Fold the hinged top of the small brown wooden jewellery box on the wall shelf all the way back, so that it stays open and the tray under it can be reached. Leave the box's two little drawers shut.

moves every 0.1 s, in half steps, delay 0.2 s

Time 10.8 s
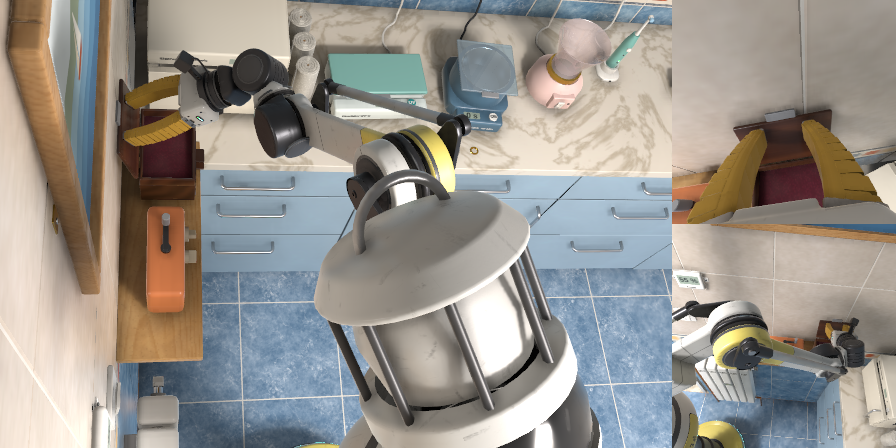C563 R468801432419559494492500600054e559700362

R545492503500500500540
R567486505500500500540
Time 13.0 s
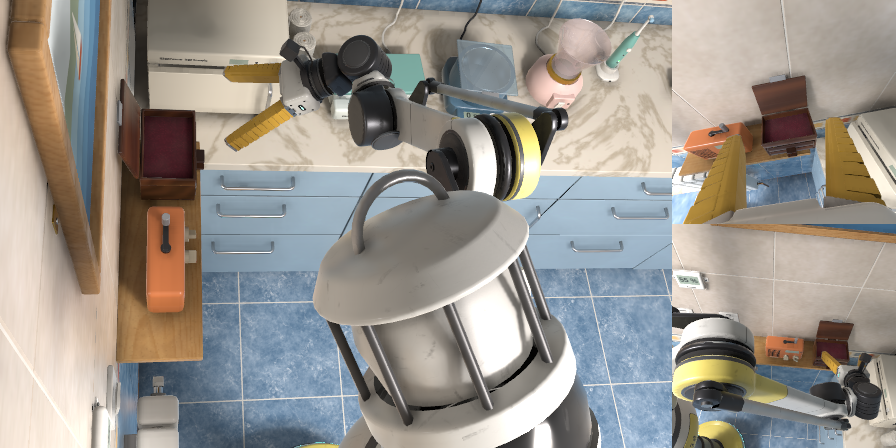C563 R509790435420559494492500600111e580685361

done
